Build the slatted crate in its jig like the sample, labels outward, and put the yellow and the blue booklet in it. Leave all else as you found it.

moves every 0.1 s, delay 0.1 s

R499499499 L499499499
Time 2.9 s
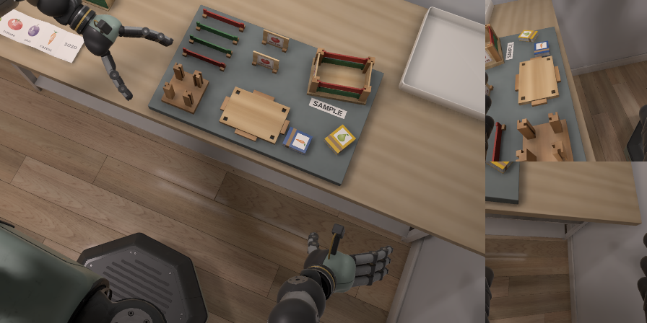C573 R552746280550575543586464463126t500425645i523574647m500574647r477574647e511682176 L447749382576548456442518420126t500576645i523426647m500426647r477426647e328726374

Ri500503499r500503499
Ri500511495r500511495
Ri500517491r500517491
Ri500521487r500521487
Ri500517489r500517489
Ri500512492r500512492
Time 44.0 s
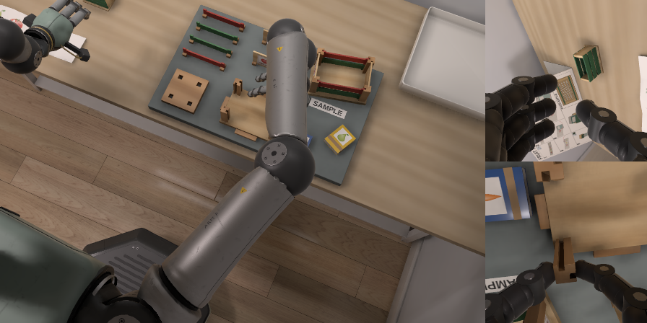C573 R527785378498600501410497544013t500483644i523586642m500514646r477586642e516692306 L402749416516561577441568458017t500518645i523483646m500483646r477483646e324682377

Rt500499500
Rm500500499
Rt500496500m500503500
Rt500496500m500504500
Rm500503500
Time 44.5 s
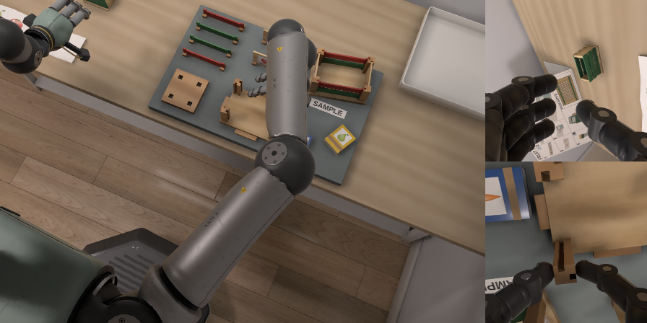C573 R527785378498600501410497544018t500480644i523586642m500516646r477586642e517692306 L402749416516561577440568458017t500518645i523483646m500483646r477483646e324682377

Ri500508495m500504500r500508495
Ri500512491r500512491
Rt500500501i500512491r500512491
Rt500500501
Ri500507495r500507495
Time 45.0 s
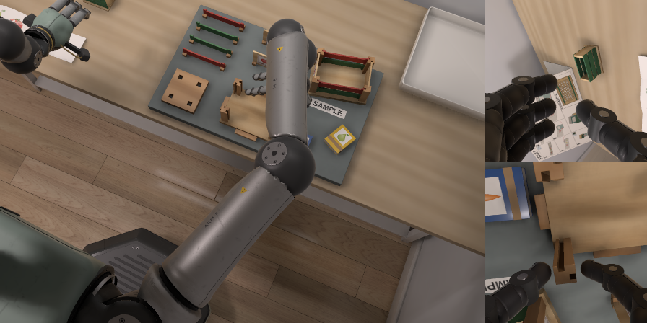C573 R527785378498600501410497544025t500477644i523595636m500521646r477595636e517692306 L402749416516561577440568458017t500518645i523483646m500483646r477483646e324682377

Ri500507494r500507494
R500492499i500504496r500504496
R500478498i500503497r500503497
R499470498r500502498
R499472498
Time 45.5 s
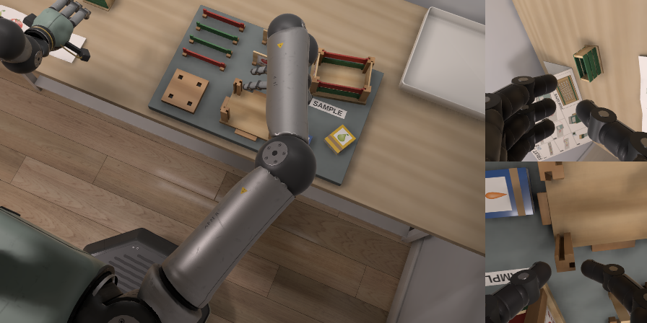C573 R527779378498600501410497544025t500477645i523601630m500521646r477601630e517690306 L402749417516561577440568458017t500518645i523483646m500483646r477483646e324682377

R499481498i500501499
R500492498
R500498498500501500500
hold
hold
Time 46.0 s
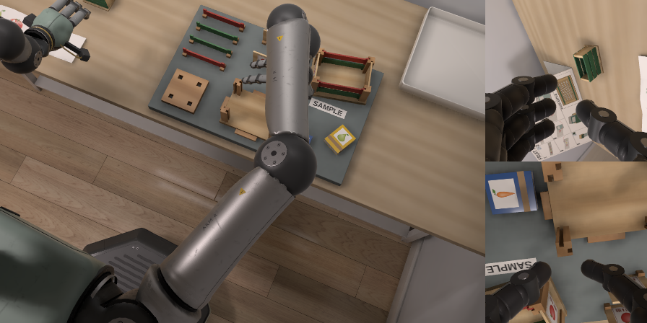C573 R527773378498600501411497545025t500478645i523602629m500521646r477602629e516686305 L402749417516561577440568458017t500518645i523483646m500483646r477483646e324682377

B502499497
B506497487
B511494473
B516491460
Rt500499500 B521488449
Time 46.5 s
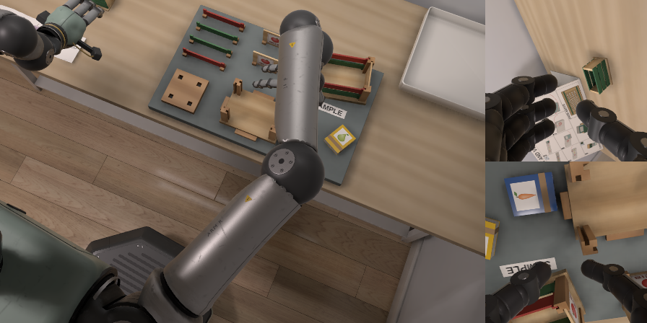C573 R536772373498600502413498550025t500478645i523602629m500521646r477602629e520686302 L413749418520561576438569461017t500518645i523483646m500483646r477483646e331682381

B526485439
B528484433
B529483429
B529482427
B529482428
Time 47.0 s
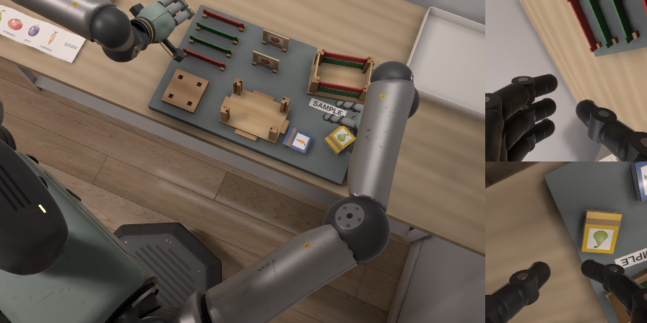C573 R576773344498600502428497569026t500477645i523602629m500521646r477602629e542686280 L468749417538561569431568477017t500518645i523483646m500483646r477483646e376682401

B527483433
B524486441
B520488449
B516491462
R496498500 B510494476
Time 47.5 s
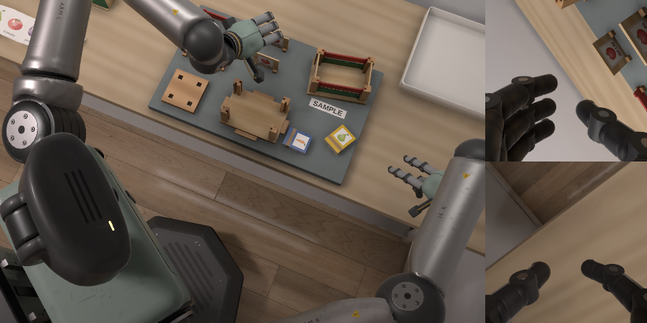C573 R606773308498600503445497584026t500477645i523602629m500521646r477602629e558686251 L517749404552561559427568494017t500518645i523483646m500483646r477483646e426682409

B504498489
hold
hold
hold
hold
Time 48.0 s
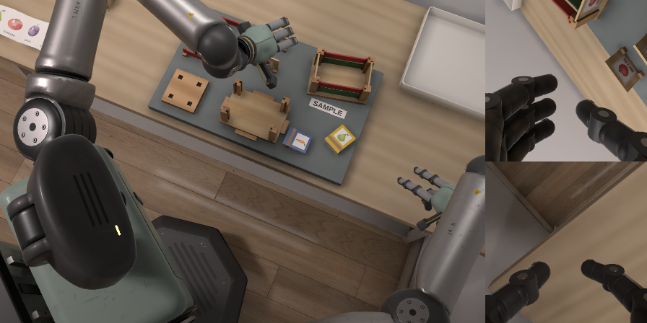C573 R608772303499600503448497585026t500477645i523602629m500521646r477602629e560686246 L522749401555561557427569496017t500518645i523483646m500483646r477483646e436682409

hold
hold
hold
hold
hold
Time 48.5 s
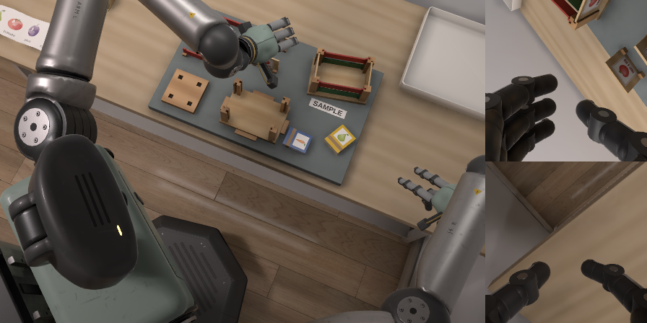C573 R608773303499600502448497585026t500477645i523602629m500521646r477602629e560686246 L523749401554561557427568496017t500518645i523483646m500483646r477483646e436682409

R495493493501495494500 L499502500502506507500e496493499
R490487487502490487500e503480457 L498506501503512515500e493485497
R486480482503485481500e501478446 L497507501504517520500e490487498
R483477480503482478500e497482445 L496509502505522523500e491495500
R481476480501481476500 L496511504504525525500
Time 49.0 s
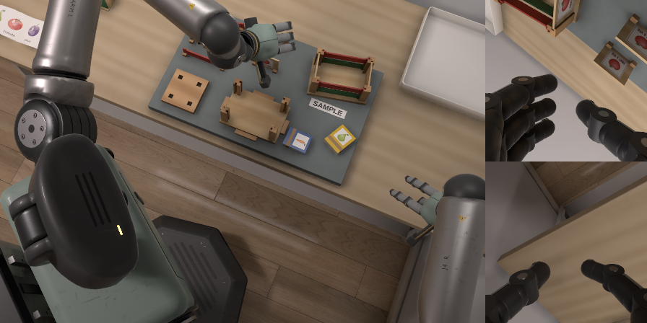C573 R605766297520598507434509575026t500477645i523602629m500521646r477602629e561679230 L522753403549571551414548515017t500518645i523483646m500483646r477483646e433677409

R481478481499482475500 L497511505503526524500
R483479481497483475500 L498511505502527523500
R483479479496483474500 L497512505501528522500
R483480479495485474500e491490481 L496512504500530521500e503499500
R484483481494487475500e492487492 L496512504500531519500e506498499
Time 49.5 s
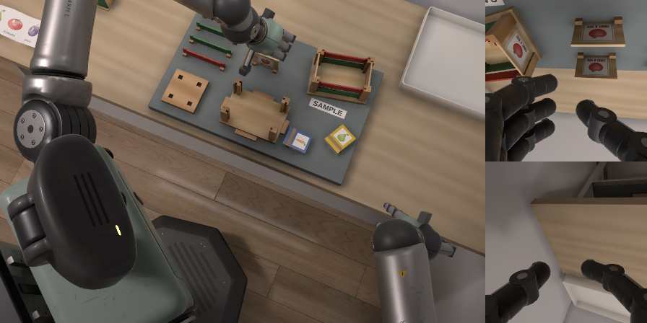C573 R596754286560578517426546550026t500477645i523602629m500521646r477602629e556672207 L520760405534588533421508560017t500518645i523483646m500483646r477483646e430678409

R488489485494490480500e496491501 L497511505499531518500
R492497490495494487500 L497512505497531517500
R496500495497497493500 L498513505496532515500
L497513505495532514500
L496512505494533513500
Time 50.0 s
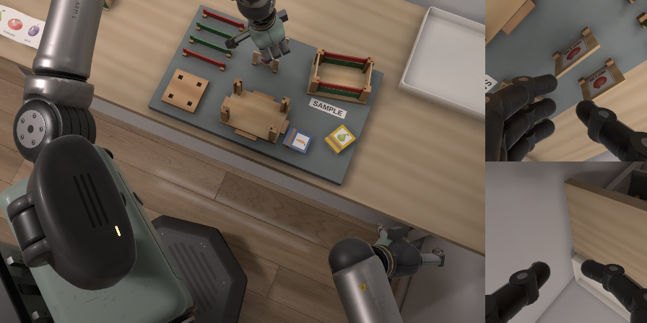C573 R592750281577561520436568536026t500477645i523602629m500521646r477602629e554668205 L518767408517598514469492595017t500518645i523483646m500483646r477483646e434678408

L496513504493533511500
L496515504492533510500
L498515504491531508500
R499499499 L498516503492526506500
L498514502494518503500
